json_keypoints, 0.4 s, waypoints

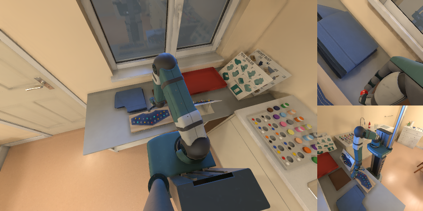R 504 119 82, 0 -1 -100, 97 24 0, 2, tips 15 34 125, 16 58 126, 7 44 68. Base. Camera 6 160 933, 50 -9 -86, -19 -98 0
{"arm": {"points": [503.9, 119.7, 201.8, 493.2, 116.5, 81.8, 514.7, 121.7, 81.8], "thumb": [15.4, 33.9, 124.6], "index": [15.7, 58.4, 125.9], "middle": [6.7, 43.6, 67.8]}, "base": [0.0, 0.0, 0.000]}

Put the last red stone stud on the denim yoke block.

{"arm": {"points": [436.3, 199.6, 200.7, 427.1, 195.3, 80.7, 445.0, 204.0, 80.7], "thumb": [15.3, 39.6, 123.0], "index": [16.7, 53.3, 124.9], "middle": [6.6, 43.5, 67.5]}, "base": [0.2, 0.0, 0.001]}
